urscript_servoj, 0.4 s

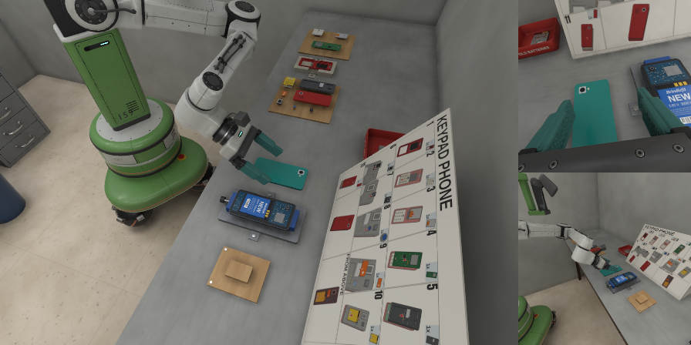R joints -75 75 98 127 -18 -89 94, 809 174 65, 68 46 -57, 57 -82 0, 86. Torso joints 342. Base. Camera 1178 -112 618, -52 35 -78, 59 81 -2
servoj([-1.3121, 1.3008, 1.7096, 2.2199, -0.3108, -1.5600, 1.6436])
rq_move(22)
set_torso([0.342])
set_base([0.000, 0.000, 0.0000])

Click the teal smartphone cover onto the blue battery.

servoj([-1.3962, 1.3181, 1.7426, 2.2444, -0.3107, -1.5026, 1.6510])
